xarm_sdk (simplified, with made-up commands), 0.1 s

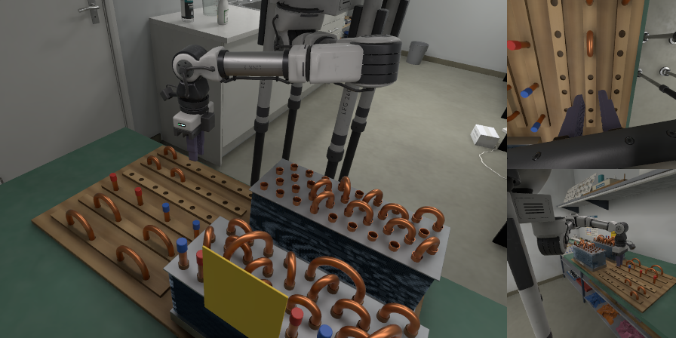R 611 -52 135, 0 1 -100, -97 -23 0, 22. Base. Camera 1113 415 596, -69 -41 -59, -55 83 7
arm.set_servo_cartesian([611.3, -52.0, 135.4, 179.9, 0.4, -76.8])
arm.set_gripper_position(168)
base.move(0.0, 0.0, 0.0)

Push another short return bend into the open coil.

arm.set_servo_cartesian([613.2, -99.2, 112.2, 179.9, -0.2, -84.8])
base.move(0.1, 0.0, 0.0)
